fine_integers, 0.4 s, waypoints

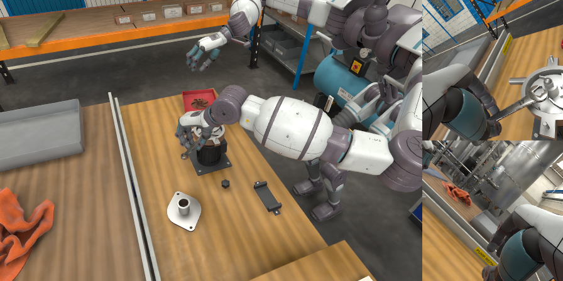R 729 -301 957, 46 -8 -89, 88 20 43, 27, tips 21 34 153, 29 81 154, 5 82 155. L 876 87 893, 5 -3 -100, -66 75 -5, 10, tips 21 -43 153, 29 -73 155, 6 -73 154. Base. Camera 1071 723 1528, -27 -68 -68, -93 36 2
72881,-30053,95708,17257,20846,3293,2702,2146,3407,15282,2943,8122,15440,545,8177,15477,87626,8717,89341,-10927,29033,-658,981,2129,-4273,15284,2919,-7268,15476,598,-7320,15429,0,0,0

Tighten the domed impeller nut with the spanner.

72869,-30017,95728,17254,20843,3288,2698,2149,3418,15283,2940,8165,15443,547,8184,15473,86912,8252,89389,-11089,29055,-928,0,2244,-5958,14708,2900,-6084,15072,576,-6861,15240,-2,10,-2
